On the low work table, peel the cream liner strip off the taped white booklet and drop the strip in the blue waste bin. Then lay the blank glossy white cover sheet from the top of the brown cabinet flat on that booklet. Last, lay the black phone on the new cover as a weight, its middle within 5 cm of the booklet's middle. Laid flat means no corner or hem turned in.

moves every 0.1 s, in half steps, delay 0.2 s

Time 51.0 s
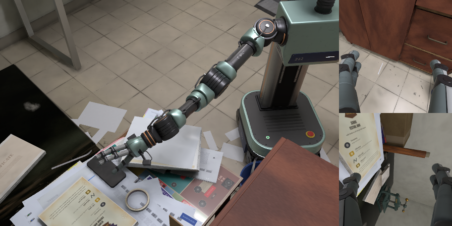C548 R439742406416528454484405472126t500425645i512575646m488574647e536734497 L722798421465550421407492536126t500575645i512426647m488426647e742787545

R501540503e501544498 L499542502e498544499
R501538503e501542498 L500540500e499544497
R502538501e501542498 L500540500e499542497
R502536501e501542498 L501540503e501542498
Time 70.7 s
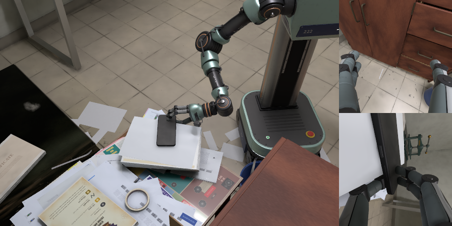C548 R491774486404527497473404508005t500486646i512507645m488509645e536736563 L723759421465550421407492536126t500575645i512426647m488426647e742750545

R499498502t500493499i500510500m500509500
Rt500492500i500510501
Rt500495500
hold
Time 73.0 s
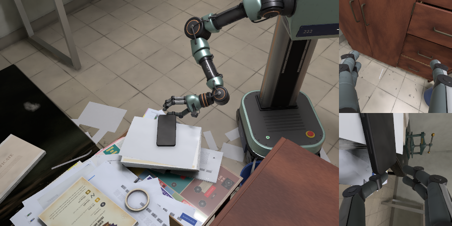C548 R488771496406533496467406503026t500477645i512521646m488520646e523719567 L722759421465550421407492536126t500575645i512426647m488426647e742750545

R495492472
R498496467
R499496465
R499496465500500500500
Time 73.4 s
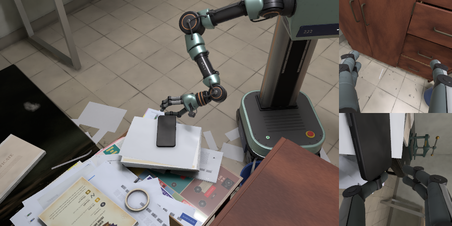C548 R486769492407537497463407498026t500477645i512521646m488521646e516707560 L722759421465550421407492536126t500575645i512426647m488426647e742750544

R499498465
R499498470
R500498479
R500498491
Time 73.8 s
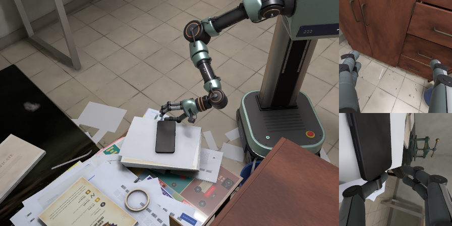C548 R486769485407538497462407498026t500478645i512521646m488521646e522719560 L722759421465550421407492536126t500575645i512426647m488426647e742750544

R501498498t500501501
hold
Rt500498501i500503500m500503500
R502490513t500488500i500511500m500511500
R504478530497500501500t500479499i500517500m500517500
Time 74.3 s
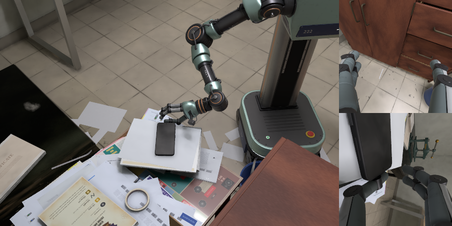C548 R485769483407537497463407498025t500478646i512521646m488521646e524723559 L722759421465550421407492536126t500575645i512426647m488426647e742750545

R523474533498500503500t500482499
R548476524499500506500t500491499
R573478517500502509500t500499500
R588478515500502512500
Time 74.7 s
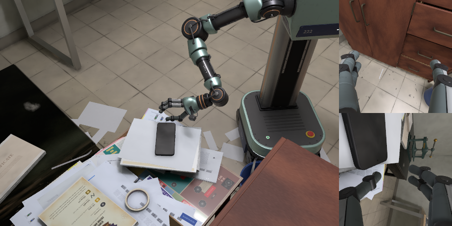C548 R487766487407536496464407499055t500462646i512534646m488534646e520714559 L722759421465550421407492536126t500575645i512426647m488426647e742750545

R589480513499500513500
R584480510499500513500t500501500
R569482508499500511500
R551486508501500507500
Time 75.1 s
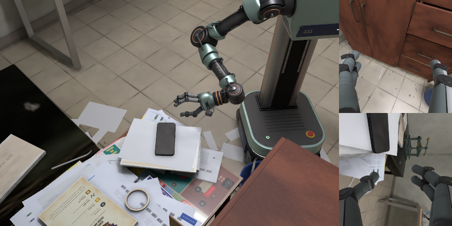C548 R504762490405530496470405499060t500460645i512538646m488537646e533732566 L722759421465550421407492536126t500575645i512426647m488426647e742750544

R528492504
R511496501
R502498501499500502500
hold
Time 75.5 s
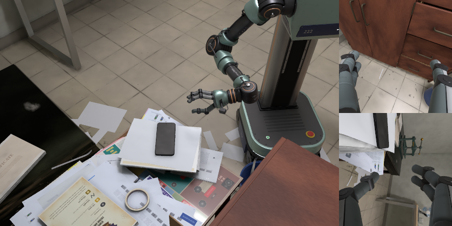C548 R515759491403525496475403499060t500461645i512538646m488538646e549745569 L723759421465550421407492536126t500575645i512426647m488426647e742750544

hold
hold
hold
R499500502
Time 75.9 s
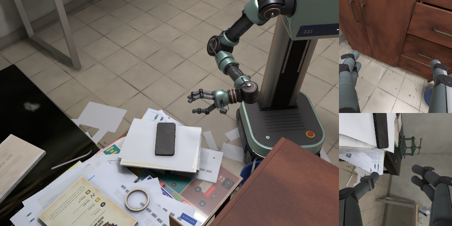C548 R516758491403524496476403499060t500461645i512538646m488538646e550745569 L723759421465550421407492536126t500575645i512426647m488426647e742750544

hold
R499500502
hold
hold
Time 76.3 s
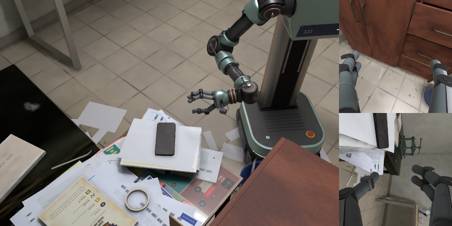C548 R516759491403524496476403499060t500461645i512538646m488538646e550745569 L723759421465550421407492536126t500575645i512426647m488426647e742750545

hold
hold
hold
hold
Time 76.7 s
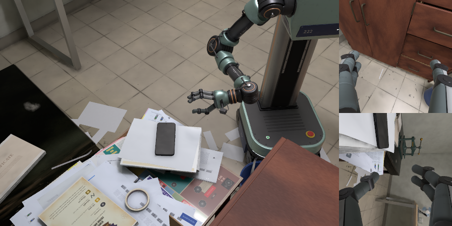C548 R515759491403524496476403499060t500461645i512538646m488538646e549745569 L723759421465550421407492536126t500575645i512426647m488426647e742750545

done
